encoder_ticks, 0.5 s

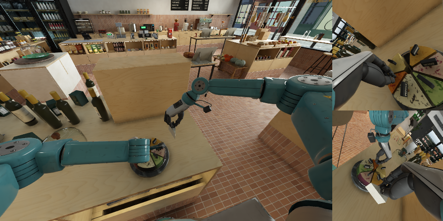R joints 94 49 -102 97 118 -50 -49, 458 -157 191, 1 3 -100, 10 99 3, 3, tips 15 36 124, 22 53 125, 4 54 125. L joints 75 14 -101 108 35 -100 117, 413 34 89, 1 2 -100, -94 -34 -1, 4, tips 15 -37 125, 22 -55 126, 5 -57 126. Torso joints 435. Base. Camera 113 -23 600, 73 -21 -65, -27 -96 0
3119,2610,890,3154,3392,1479,1486,3,15,36,124,22,53,125,4,54,125,2897,2203,894,3278,2448,912,3378,4,15,-37,125,22,-55,126,5,-57,126,435,0,0,2048

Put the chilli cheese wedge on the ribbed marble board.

3120,2610,890,3154,3392,1479,1486,0,17,48,120,21,44,121,4,50,122,2895,2203,893,3277,2446,913,3379,15,15,-30,125,23,-64,127,5,-63,126,435,0,0,2048
